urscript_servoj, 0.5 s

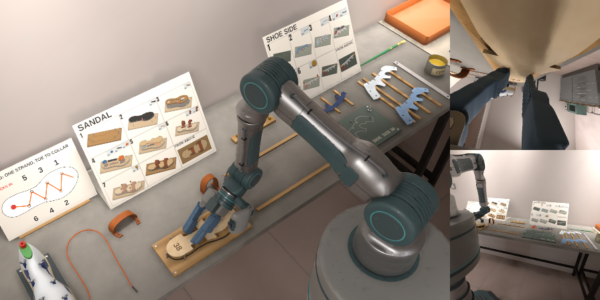R joints -30 65 113 -86 -54 10, 331 409 47, -34 74 -58, -93 -35 10, 29. Torso joints 301. Base. Camera -464 573 1354, 63 -20 -75, -31 -95 0
servoj([-0.5301, 1.1277, 1.9646, -1.4978, -0.9485, 0.1765])
rq_move(171)
set_torso([0.301])
set_base([0.000, 0.000, 0.0000])

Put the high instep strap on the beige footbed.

servoj([-0.5290, 1.1311, 1.9647, -1.4933, -0.9535, 0.1677])
rq_move(129)
set_base([0.000, 0.000, 0.0001])
